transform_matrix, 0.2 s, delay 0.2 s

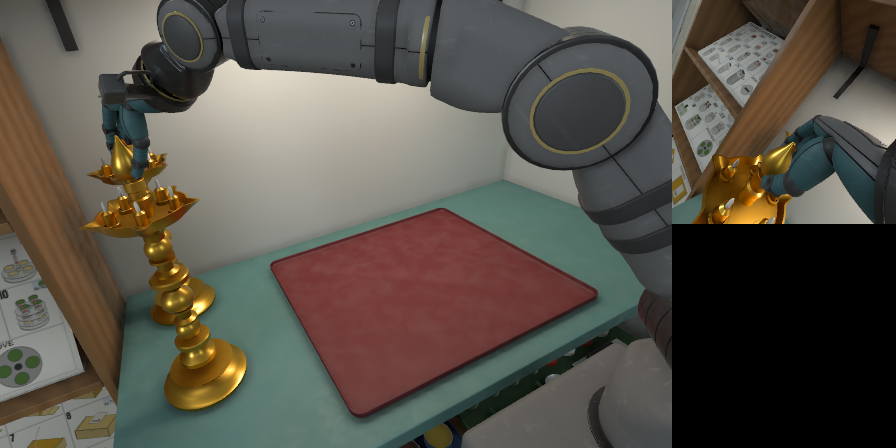R 503 457 1259, 21 35 -91, 85 39 35, 25, tips 12 12 104, 13 61 105, 6 37 59. Base. Camera -20 394 1378, 82 -33 -47, -42 -90 -10
matrix: -0.481 0.850 0.214 0.503 0.851 0.395 0.346 0.457 0.210 0.348 -0.914 1.259; gripper: 0.025; thumb: 0.012 0.012 0.104; index: 0.013 0.061 0.105; middle: 0.006 0.037 0.059
base: 0.000 0.000 0.000

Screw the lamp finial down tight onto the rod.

matrix: -0.480 0.851 0.214 0.504 0.851 0.394 0.347 0.456 0.211 0.349 -0.913 1.259; gripper: 0.017; thumb: -0.006 0.018 0.104; index: 0.030 0.056 0.105
